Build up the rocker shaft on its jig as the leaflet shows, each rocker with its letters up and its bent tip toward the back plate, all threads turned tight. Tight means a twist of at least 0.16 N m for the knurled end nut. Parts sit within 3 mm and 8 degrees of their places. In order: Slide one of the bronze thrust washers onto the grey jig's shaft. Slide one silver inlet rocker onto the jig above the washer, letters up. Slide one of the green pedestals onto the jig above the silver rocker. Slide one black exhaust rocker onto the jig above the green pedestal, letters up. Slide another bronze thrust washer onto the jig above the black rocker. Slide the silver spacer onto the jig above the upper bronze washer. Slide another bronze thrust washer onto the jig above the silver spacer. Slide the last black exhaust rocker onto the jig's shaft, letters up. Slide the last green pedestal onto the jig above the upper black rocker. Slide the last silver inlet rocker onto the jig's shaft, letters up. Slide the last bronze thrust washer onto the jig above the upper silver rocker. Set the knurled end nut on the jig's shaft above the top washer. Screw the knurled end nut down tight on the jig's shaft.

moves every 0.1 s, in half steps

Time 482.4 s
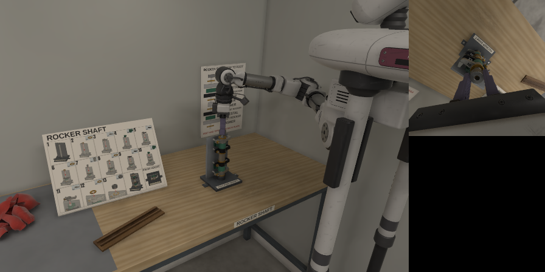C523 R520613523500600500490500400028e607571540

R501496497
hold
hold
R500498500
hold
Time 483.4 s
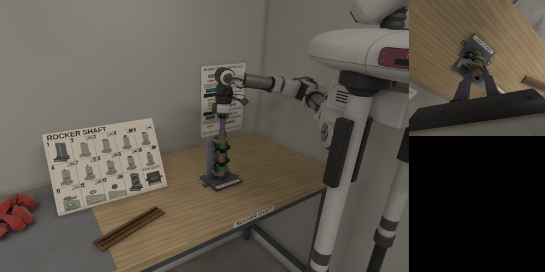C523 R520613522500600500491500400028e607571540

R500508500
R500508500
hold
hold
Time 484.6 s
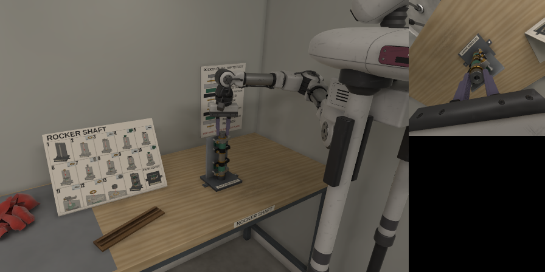C523 R520615522500600500400500507028e609564539

R498502501499618503500
R498502501500616500500
R498502501500616500500
R498502501500616500500
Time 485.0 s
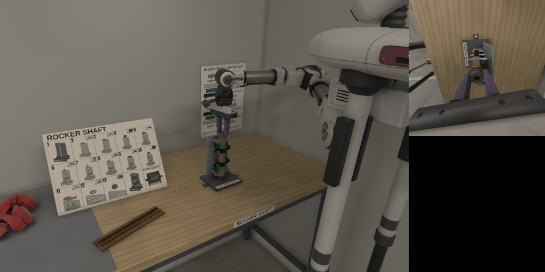C523 R520615522500600500441500581028e609558538

R498502501498618501500
R498502501499618503500
R498502501500616500500e500498500
R498502501500616500500
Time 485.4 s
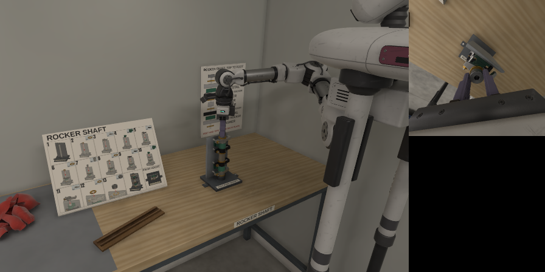C523 R520615522500600500513500599028e610553536

R498502501498618501500e500502500
R498502501498618501500e499510503
R498502501498616501500
R498502501498616501500e501506502
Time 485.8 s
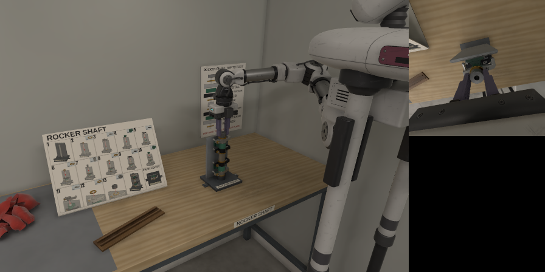C523 R520615522500600500589500545028e610552536

R498502501500618500500e501506502
R498502501500618500500e500498500
R498502501499618503500e501504502
R498502501499616503500
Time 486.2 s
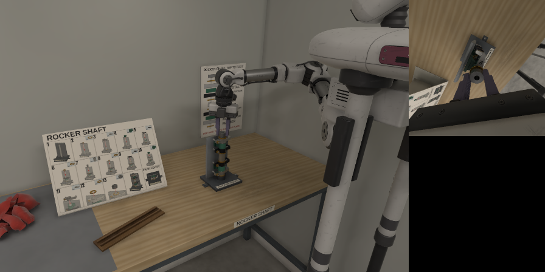C523 R520615522500600500595500470028e610553536

R498502501498616501500e499480492
R498502501500610500500
R498502501500570500500
hold
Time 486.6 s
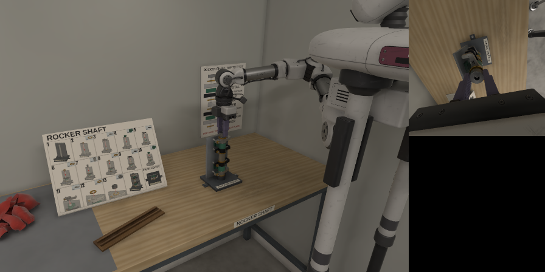C523 R520615522500600500550500414028e610548534

hold
hold
R498502501500500500511
hold
hold
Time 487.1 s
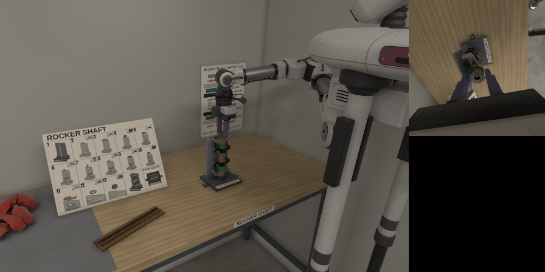C523 R520615522500600500550500413039e609548534

hold
R500498500500472500500
R502498499500426500500
R500500500501394502500
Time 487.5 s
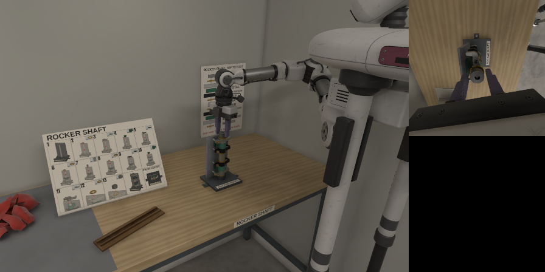C523 R520615522500600500577500436039e609550535

R500500500501384502500e501540515
R500500500502382499500
R500500500502382499500
R500500500502382499500
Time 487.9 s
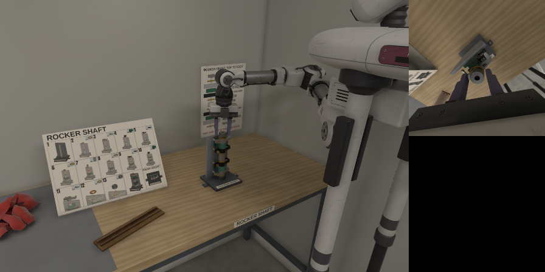C523 R520615522500600500598500518039e609558538

R500498500500382500500
R500498500500382500500e497534508
R500500500502382499500
R499500498502382499500
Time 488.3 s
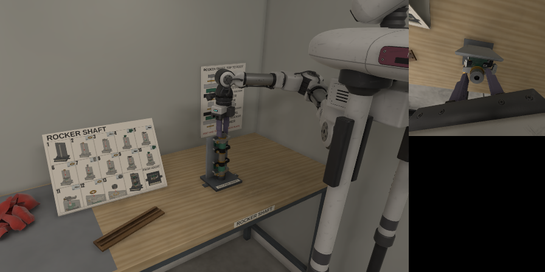C523 R520615522500600500558500582039e609564539

R500500500500382500500
R500500500500382500500
R500500500500382500500
R500498500500382500500
